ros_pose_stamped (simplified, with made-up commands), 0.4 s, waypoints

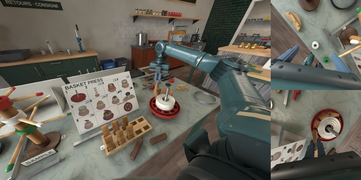R 492 -445 238, 0 0 -100, -80 -60 1, 11. L 339 399 254, 0 0 -100, 68 -74 0, 110. Base. Camera 106 -45 529, 71 -42 -57, -51 -86 0
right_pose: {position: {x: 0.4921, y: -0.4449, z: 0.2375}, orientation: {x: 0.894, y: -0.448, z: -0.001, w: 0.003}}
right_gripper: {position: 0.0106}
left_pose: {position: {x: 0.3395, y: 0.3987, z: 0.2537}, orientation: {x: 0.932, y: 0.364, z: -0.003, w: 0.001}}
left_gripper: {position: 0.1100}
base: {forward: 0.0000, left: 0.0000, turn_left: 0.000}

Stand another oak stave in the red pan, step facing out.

right_pose: {position: {x: 0.4906, y: -0.4453, z: 0.1671}, orientation: {x: 0.894, y: -0.449, z: 0.001, w: 0.002}}
right_gripper: {position: 0.0000}
left_pose: {position: {x: 0.3396, y: 0.3986, z: 0.2540}, orientation: {x: 0.932, y: 0.364, z: -0.003, w: 0.001}}
base: {forward: -0.0002, left: -0.0001, turn_left: 0.000}
